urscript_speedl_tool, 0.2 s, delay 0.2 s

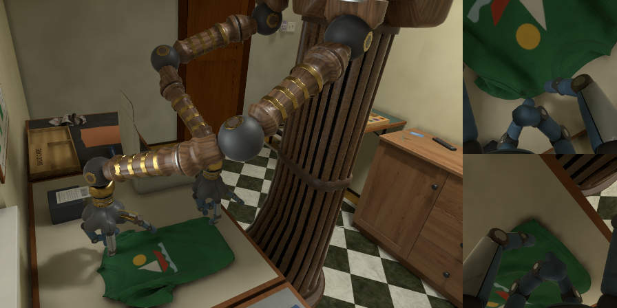R -16 756 920, 0 100 0, 51 0 -86, 32, tips 0 -24 177, 146 0 157, 0 27 179, 26 0 113. L -321 756 730, 0 100 0, 51 0 -86, 32, tips 0 24 177, 146 0 157, 0 -27 179, 26 0 113. Base. Camera 1568, 4 47 88, 100 -9 0

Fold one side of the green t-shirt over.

speedl(in_tool([0.006, 0.013, 0.026, 0.00, 0.00, 0.00]), a=5) # right
rq_move(213) # right
set_thumb([0.000, 0.000, 0.000]) # right
set_index([0.000, 0.000, 0.000]) # right
set_middle([0.000, 0.000, 0.000]) # right
set_ring([0.000, 0.000, 0.000]) # right
speedl(in_tool([-0.002, 0.005, 0.029, 0.05, 0.03, 0.04]), a=5) # left
rq_move(213) # left
set_thumb([0.000, 0.000, 0.000]) # left
set_index([0.000, 0.000, 0.000]) # left
set_middle([0.000, 0.000, 0.000]) # left
set_ring([0.000, 0.000, 0.000]) # left
set_base([0.000, 0.000, 0.00])
